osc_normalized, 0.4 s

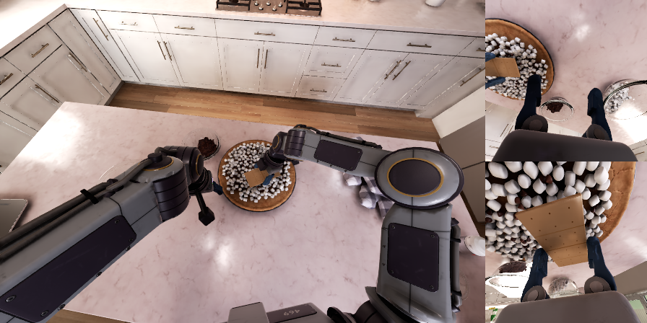R 439 -122 104, -7 30 -95, -98 -22 1, 61. L 361 74 236, 0 0 -100, 0 100 0, 72. Base. Camera 222 -11 667, 44 -8 -89, -17 -99 0

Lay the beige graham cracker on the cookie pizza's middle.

[0.160, 0.045, -0.191, 0.000, 0.000, 0.000, -0.61, 0.000, 0.000, 0.000, 0.000, 0.000, 0.000, -1.00, 0.000, 0.000, 0.000]
